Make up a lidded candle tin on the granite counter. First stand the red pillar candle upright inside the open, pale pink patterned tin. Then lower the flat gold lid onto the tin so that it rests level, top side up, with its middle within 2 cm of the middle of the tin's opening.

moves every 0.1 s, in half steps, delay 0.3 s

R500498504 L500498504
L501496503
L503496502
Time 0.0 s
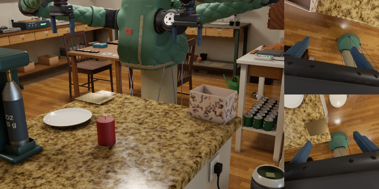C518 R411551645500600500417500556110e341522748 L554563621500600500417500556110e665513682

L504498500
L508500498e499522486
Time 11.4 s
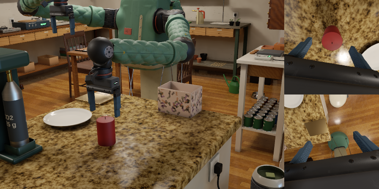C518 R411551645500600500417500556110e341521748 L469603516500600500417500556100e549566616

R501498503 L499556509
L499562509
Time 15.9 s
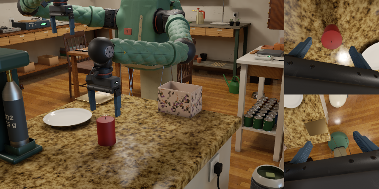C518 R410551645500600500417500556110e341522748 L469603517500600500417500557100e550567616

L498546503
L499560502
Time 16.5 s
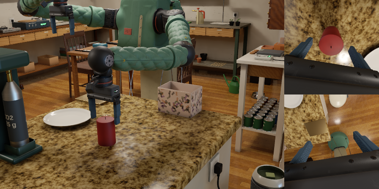C518 R410551645500600500417500556110e341522748 L469616517500600500418500557097e549572616

L500498504
hold
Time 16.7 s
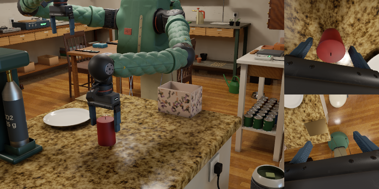C518 R410551645500600500417500556110e341521748 L469619517500600500417500556097e549574617

L500496504500498500460
L501496503500498500460
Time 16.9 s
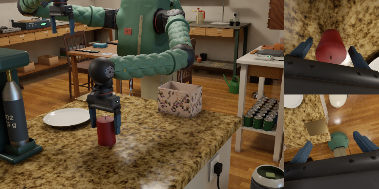C518 R410551645500600500417500556110e341521748 L469620517500600500418500557097e549574617

L501496503500500500460
L500496504500500500476
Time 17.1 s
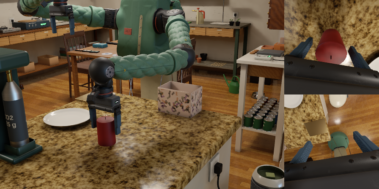C518 R410551645500600500417500556110e341521748 L469620517500600500417500556080e549574617

hold
L500482504
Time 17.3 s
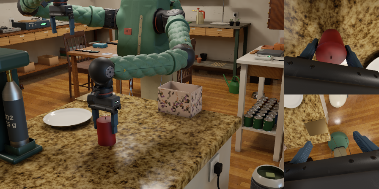C518 R410551645500600500417500556110e341521748 L469620517500600500417500556063e549574617

L500462504
L501430505
L504400509
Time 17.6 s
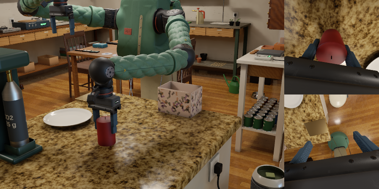C518 R410551645500600500417500556110e341522748 L469620517500600500417500556063e549574617

L514382520
L529382533e513456494
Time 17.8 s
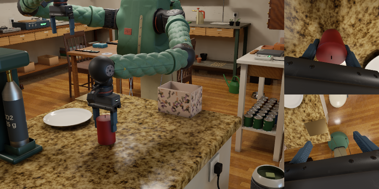C518 R410551645500600500417500556110e341521748 L469614517500600500417500556063e550571616

L552398554
L573422573
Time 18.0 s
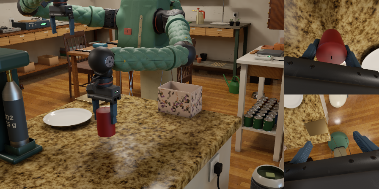C518 R410551645500600500417500556110e341521749 L470602519500600500417500556063e552567616

L583456584
R501498503 L589476589e613500518
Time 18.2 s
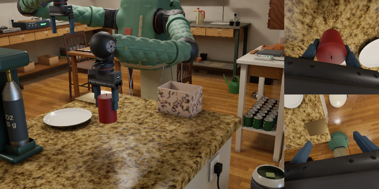C518 R410551645500600500417500556110e341522748 L475591523500600499417501556063e560564615

L589492594e618496525
R498498503 L590494595e614498530
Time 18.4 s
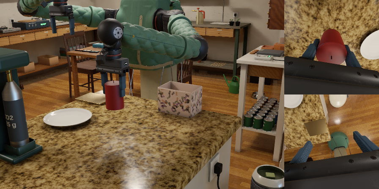C518 R410551645500600500417500556110e341522748 L482587530500600499417500556063e573566617

L589496597
L590496595
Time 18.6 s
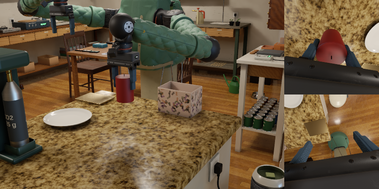C518 R411551645500600500417500556110e341522748 L491586538500600499417501556063e588565620

L593494594
L593496594
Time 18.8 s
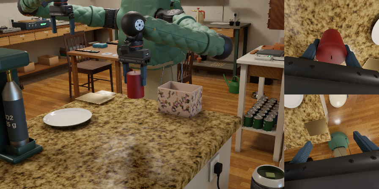C518 R410551645500600500417500556110e341522749 L500586548500600499417500556063e601565624

L593494594e601488557
L590494595e598482562
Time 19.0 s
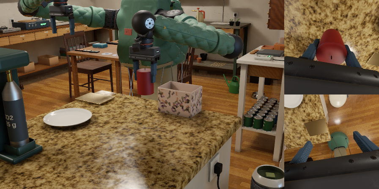C518 R410551645500600500417500556110e341522749 L510585557500600499417500556063e613565629

L589494594e592476564
L583496588e585476564
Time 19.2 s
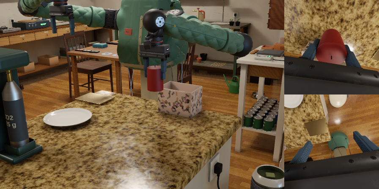C518 R410551645500600500417500556110e341522749 L520585567500600499417500556063e625564636

L570496571
L550494553
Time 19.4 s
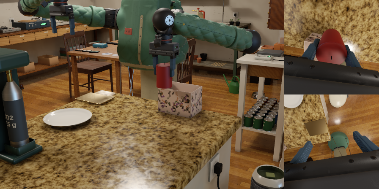C518 R410551645500600500417500556110e341521749 L531585578500600499417500556063e636560643

L526496531
L511498513
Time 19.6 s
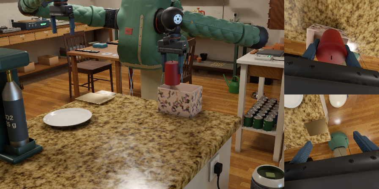C518 R410551645500600500417500556110e341522749 L538585585500600499417500556063e645557650

hold
hold
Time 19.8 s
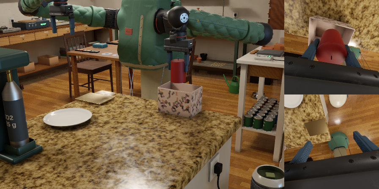C518 R410551645500600500417500556110e341522749 L542585589500600500417500556063e648556653

L500496504
L500512504500502500500
